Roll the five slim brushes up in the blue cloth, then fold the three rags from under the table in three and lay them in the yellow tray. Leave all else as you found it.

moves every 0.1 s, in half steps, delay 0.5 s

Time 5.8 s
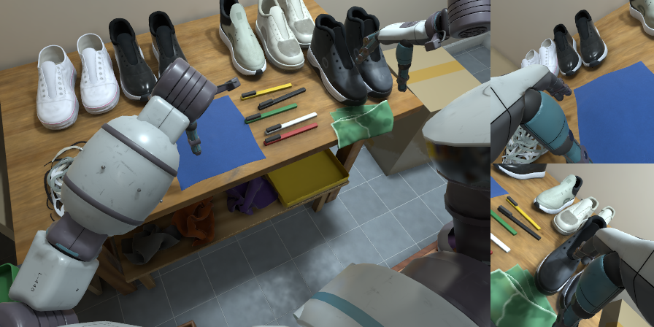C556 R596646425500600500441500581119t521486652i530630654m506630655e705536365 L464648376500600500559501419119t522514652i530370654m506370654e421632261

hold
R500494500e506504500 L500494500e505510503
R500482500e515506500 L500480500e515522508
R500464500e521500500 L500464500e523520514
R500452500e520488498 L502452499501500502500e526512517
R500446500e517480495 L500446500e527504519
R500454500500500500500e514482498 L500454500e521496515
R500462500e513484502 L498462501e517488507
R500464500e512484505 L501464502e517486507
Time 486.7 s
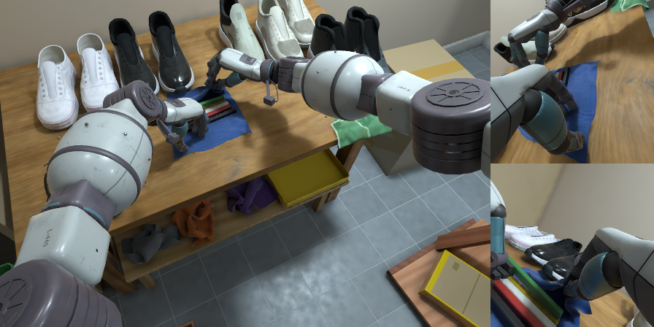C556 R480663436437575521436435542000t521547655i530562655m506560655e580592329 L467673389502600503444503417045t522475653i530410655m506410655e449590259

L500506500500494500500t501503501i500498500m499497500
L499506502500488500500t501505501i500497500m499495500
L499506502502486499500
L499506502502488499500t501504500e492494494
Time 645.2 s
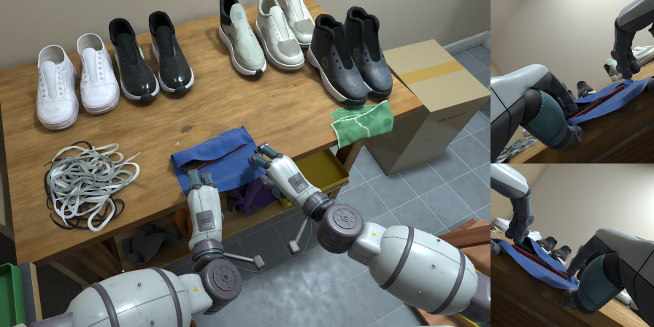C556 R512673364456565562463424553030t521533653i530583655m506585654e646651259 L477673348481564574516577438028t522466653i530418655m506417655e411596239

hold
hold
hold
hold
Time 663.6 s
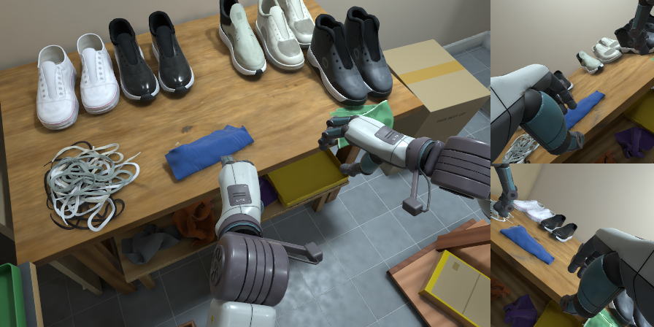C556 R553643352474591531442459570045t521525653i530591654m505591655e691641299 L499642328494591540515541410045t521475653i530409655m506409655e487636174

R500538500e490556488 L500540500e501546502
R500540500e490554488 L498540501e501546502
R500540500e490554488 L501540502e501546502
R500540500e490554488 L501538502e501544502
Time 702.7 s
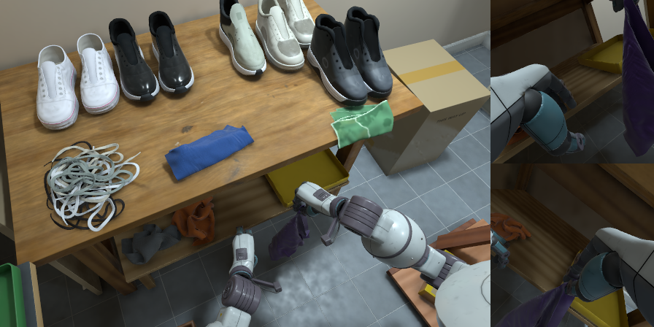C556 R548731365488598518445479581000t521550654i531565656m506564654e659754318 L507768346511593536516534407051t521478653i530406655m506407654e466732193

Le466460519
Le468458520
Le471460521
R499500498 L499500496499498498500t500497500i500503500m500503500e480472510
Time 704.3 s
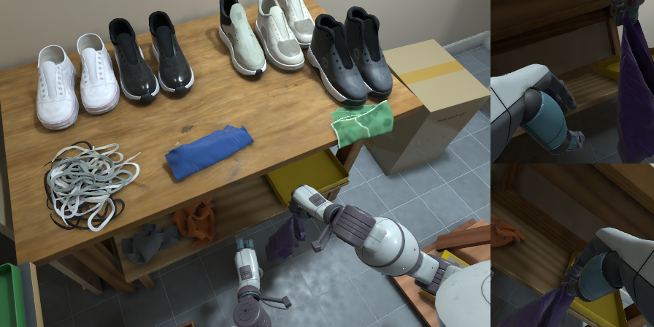C556 R544731363488597523454474585000t521550654i531565656m506564654e654756316 L510768339512583554535547419044t521474653i530410655m506409655e458721187

R486500494504510501500 L516504483520482490500e598550456
R486500494504510501500 L514504485517484489500
R488500493506510500500 L512504490516486485500
R488500493506510500500 L510506493513490481500
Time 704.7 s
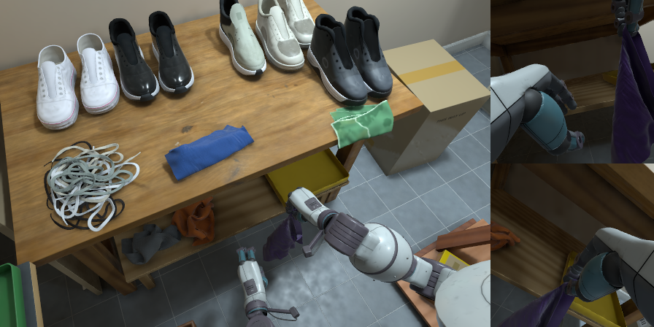C556 R541731362489595528461470587000t521550654i531565656m506564654e649758313 L512769333511573567550555432044t521474653i530409655m506409655e476732173

R488500493505510503500 L513506494513492480500
R488500493505510503500 L511502497513492480500
R488502495504510501500 L514504498512492478500e559520489
R486500496504510501500 L513504500514492477500e558518491
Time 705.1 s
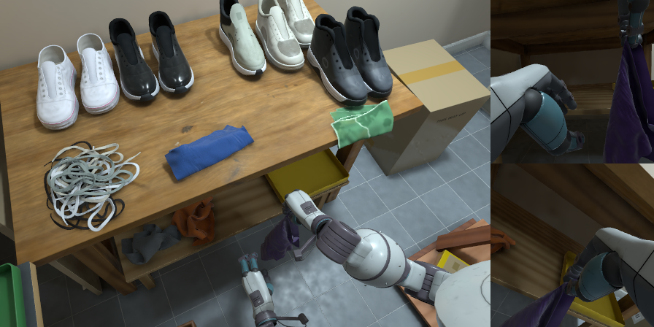C556 R539731361490595531467467589000t521550654i531565656m506564654e645759312 L515769331509565576560557444044t521474653i530409655m506409655e490739166

R486500494504510501500 L513504500514494477500e561518494
R488500493507510502500 L513502502512494478500e563520496
R488502493507510502500 L515504502512492478500e562518498
R488502493504510501500 L516504504513492480500e563516500
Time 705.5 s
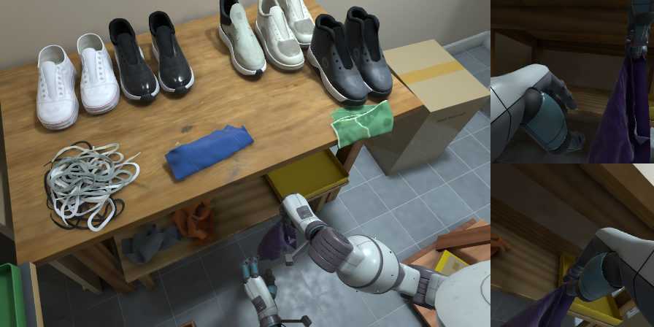C556 R536731360492593536475463590000t521550654i531565656m506564654e639759309 L518770330514555583573550454044t521474653i530409655m506409655e507745161

R488500493504510501500 L516502504513492480500e561516503
R486500494504510501500 L514502504512492478500
R486500494505510503500 L515504502512494478500
R488498493505510503500 L515504502512494478500e541508504
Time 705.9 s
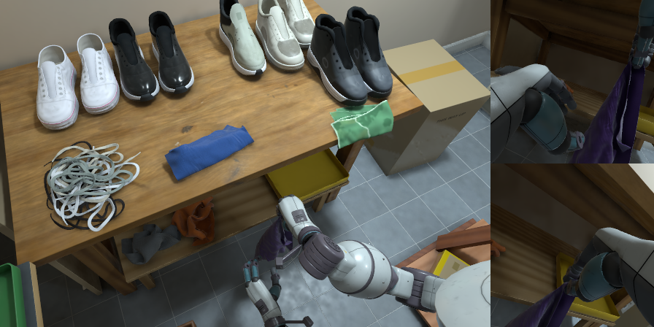C556 R533731359493591540481460590000t521550654i531565656m506564654e636760308 L520770330518545587582542461044t521474653i530409655m506409655e517748160

R488500493504510501500 L516504504512492478500e513506509
R488500495504508501500 L514502504511492480500e491504511
R491502497504506501500 L509502503508496485500e484502509
R495502497 L506502500505498490500e487502506
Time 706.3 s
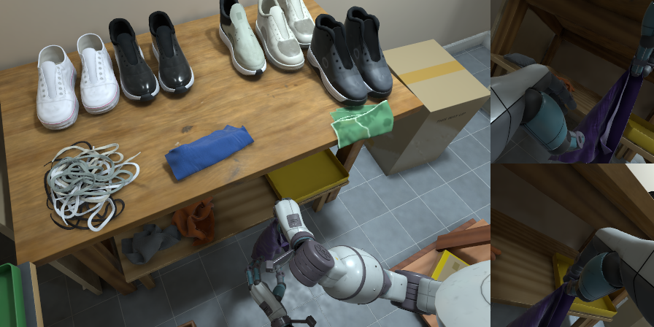C556 R531731358495590543489457589000t521550654i531565656m506563654e632760306 L524770331519534592590531470044t521474653i530409655m506409655e529752160

R498500499500502500500
hold
hold
hold
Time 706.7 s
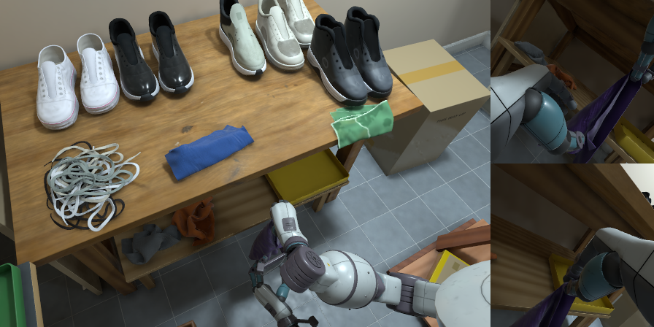C556 R528731357497588547495453588000t521550654i531565656m506563654e627760304 L527770332519523595595518476044t521474653i530409655m506409655e533753162

hold
hold
hold
hold
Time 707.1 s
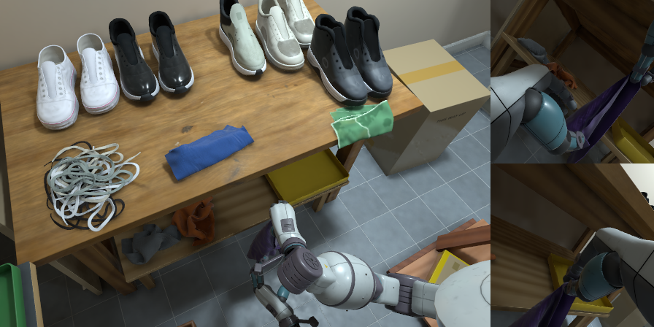C556 R528732357498588547496453588000t521550654i531565656m506563654e626760304 L527771332519521596596517477044t521474653i530409655m506409655e532753162

hold
hold
hold
hold
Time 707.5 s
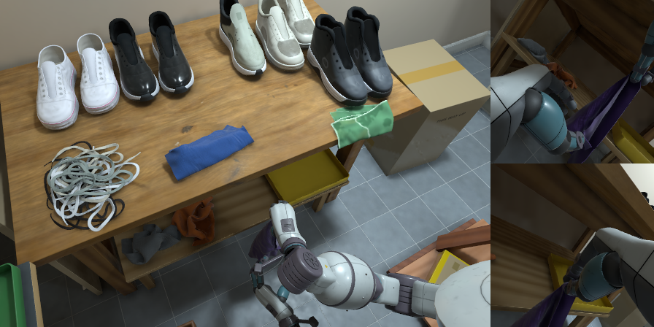C556 R528732357498588547496453588000t521550654i531565656m506563654e626760304 L527771332519521596596517477044t521474653i530409655m506409655e532753162

hold
hold
hold
hold
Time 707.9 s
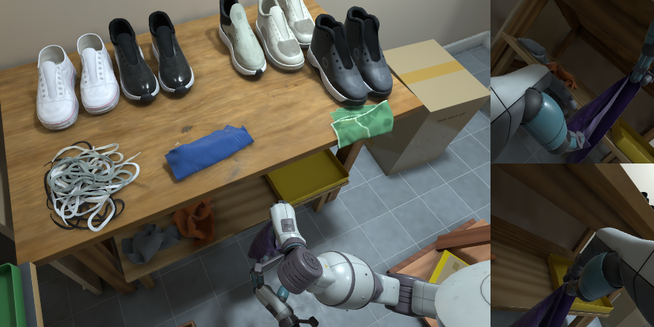C556 R528732357498588547496453588000t521550654i531565656m506563654e626760304 L527771332519521596596517477044t521474653i530409655m506409655e532753162

hold
hold
hold
hold
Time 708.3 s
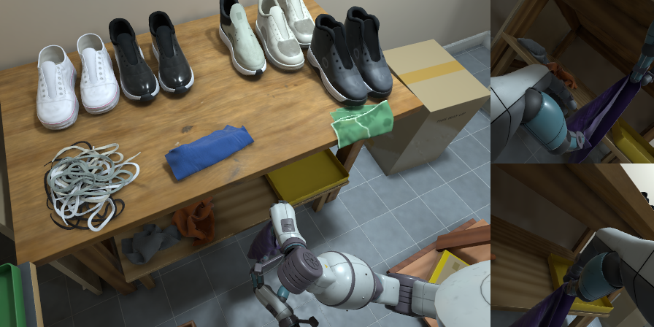C556 R528732357498588547496453588000t521550654i531565656m506563654e626760304 L527771332519521596596517477044t521474653i530409655m506409655e532753162

hold
hold
L502500506i500502500m500502500e490502507
L505498509501498502500t500496501i500505500m500505500e481502512
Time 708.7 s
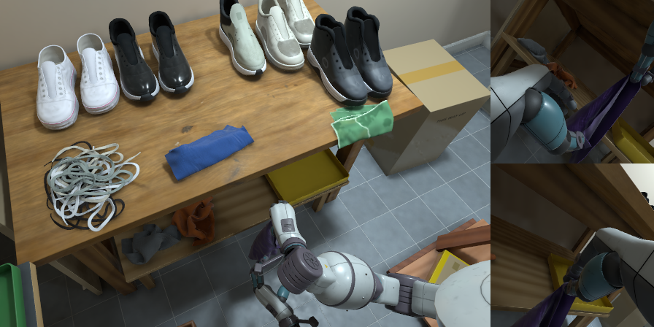C556 R528732357498588547496453588000t521550654i531565656m506563654e626760304 L527771332519521596596517477044t521474653i530409655m506409655e532753162

L506496513501498504500t500493501i500505500m500505500e478504517
L506496515t500491500i500505500m500505500e480506518
L510496518501500502500t500495500i500505500m500505500e481508520
L508496519501498504500t500499500i500502500m500502500e480508523
L509496516499498504500t500497499i500502499m500501499e480506523
L507496517499498504500t500499500i500502500m500502500e484506522
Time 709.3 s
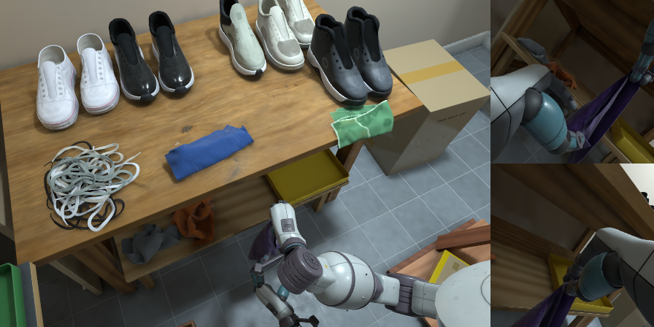C556 R528731357498588547496453588000t521550654i531565656m506563654e626760304 L528770333519521596596517477042t521474653i530411655m506411655e530754163

L507498517t500498500m500501500e492508521
L506500519501500502500t500494499i500504500m500503500e499508519
L506500519t500499500i500501500m500501500e494508521
L505502517e485506521
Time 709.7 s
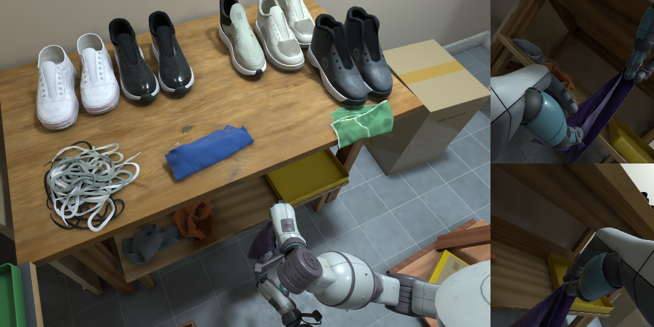C556 R528732357498588547496453588000t521550654i531565656m506563654e626760304 L529770337517521596596520479029t521466653i530417655m506417655e525755169

L503502518e489506520
L504502520
L505504517t500501500
L503504518
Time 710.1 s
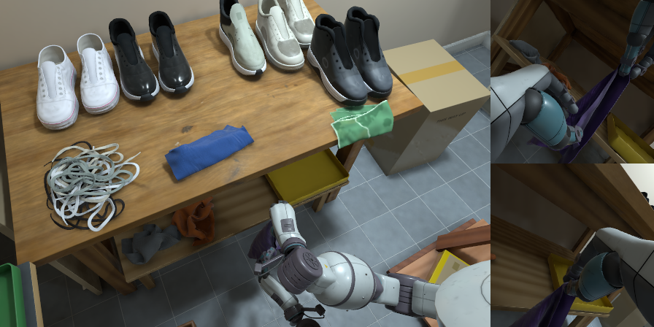C556 R528731357498588547496453588000t521550654i531565656m506563654e626760304 L531769340516521596595522480021t522462653i530421654m506419654e524757173

L504500520
L505500517
L504502513
L501502510
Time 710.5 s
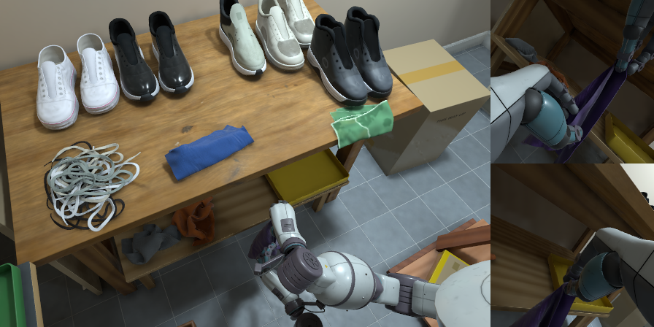C556 R528731357498588547496453588000t521550654i531565656m506563654e626760304 L532769344516521596595522480023t521463653i530420654m506420654e523758176

hold
hold
hold
hold
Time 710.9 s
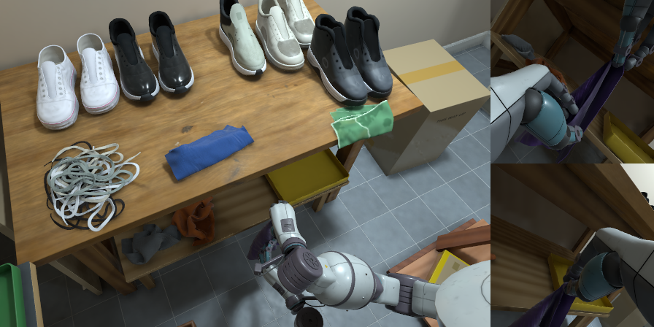C556 R528732357498588547496453588000t521550654i531565656m506563654e626760304 L533770348516521596595522480024t521464653i530420654m506420654e524760180

hold
hold
hold
hold
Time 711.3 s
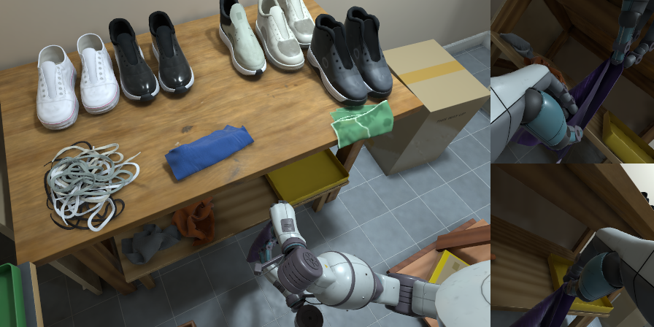C556 R528732357498588547496453588000t521550654i531565656m506563654e626760304 L533770349516521596595522480024t521464653i530420654m506420654e525760181

hold
hold
hold
hold
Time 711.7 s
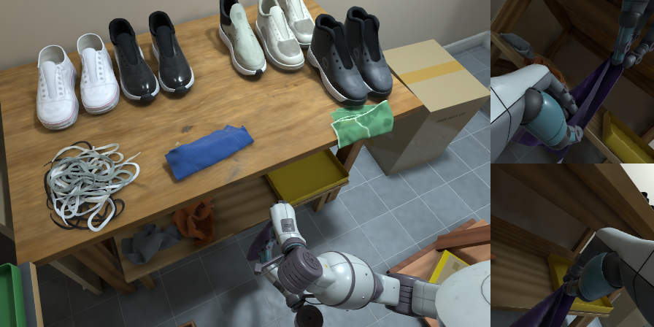C556 R528732357498588547496453588000t521550654i531565656m506563654e626760304 L533770349516521596595522480024t521464653i530420654m506420654e525760181

hold
hold
hold
hold
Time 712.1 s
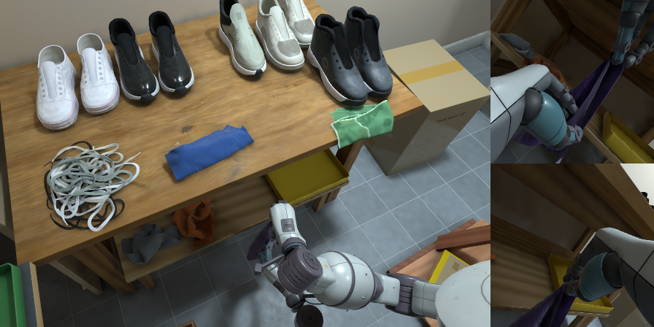C556 R528732357498588547496453588000t521550654i531565656m506563654e626760304 L533770349516521596595522480024t521464653i530420654m506420654e525760181

hold
hold
L504504505
L505506511
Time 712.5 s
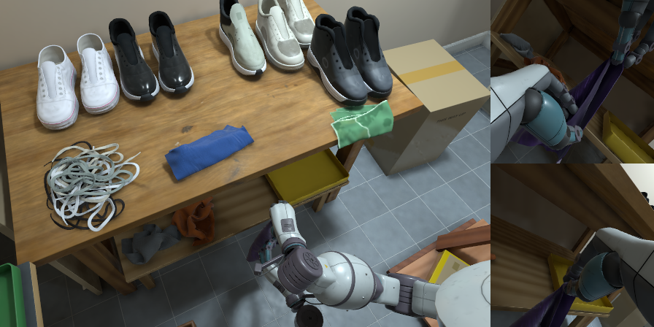C556 R528732357498588547496453588000t521550654i531565656m506563654e626760304 L533770349516521596595522480024t521464653i530420654m506420654e525760181

L508506514
L508504512
L508506512
L505506511
L502504508
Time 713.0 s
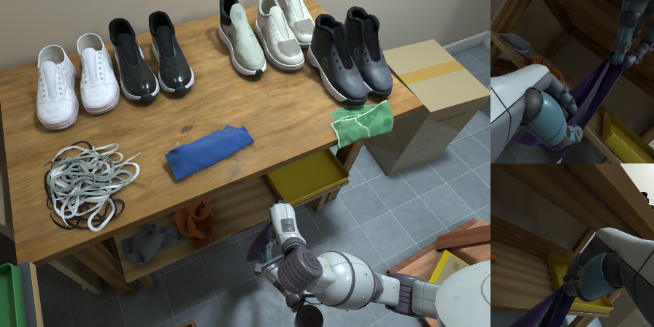C556 R528731357498588547496453588000t521550654i531565656m506563654e626760304 L533771350516521596595522480024t521464653i530420654m506420654e525761182

hold
hold
hold
hold
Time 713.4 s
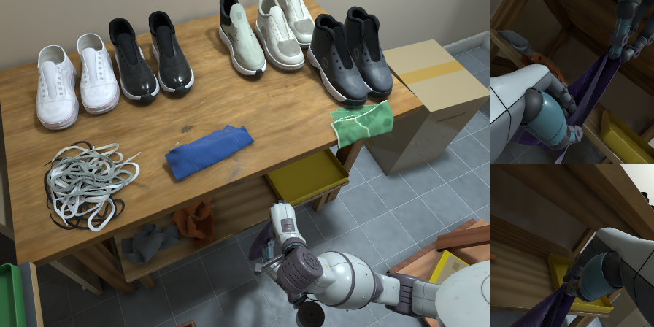C556 R528731357498588547496453588000t521550654i531565656m506563654e626760304 L535772352516521596595522480024t521464653i530420654m506420654e527762184

hold
hold
hold
L499500502t500499500i500501500m500502500
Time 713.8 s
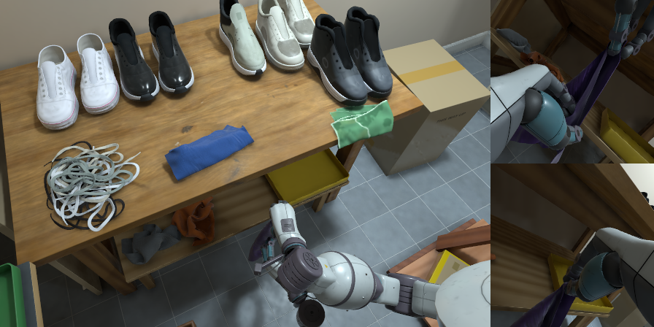C556 R528731357498588547496453588000t521550654i531565656m506563654e626760304 L535772353516521596595522480024t521464653i530420654m506420654e527762185

L497500503t500496500i500505500m500505500
L495500504
L495498504t500496500i500505500m500505500
L495498504t500496500i500505500m500505500
Lt500496500
L496500501t500496500i500503500m500503500
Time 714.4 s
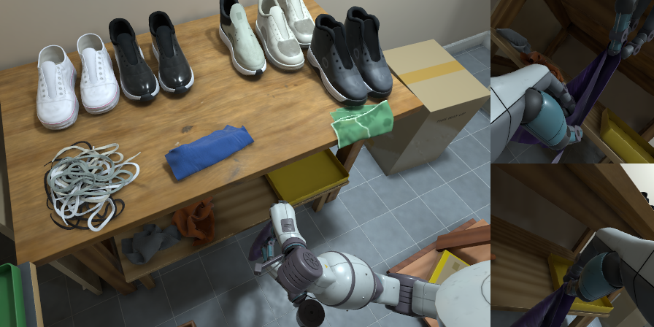C556 R528731357498588547496453588000t521550654i531565656m506563654e626760304 L535772353516521596595522480023t521464653i530421655m506421654e527762185

L495500504t500498499i500502499
L497504503t500493498i500506498m500503499e491500505
L499510502t501489496i500509497m500505498
L501514502t501489497
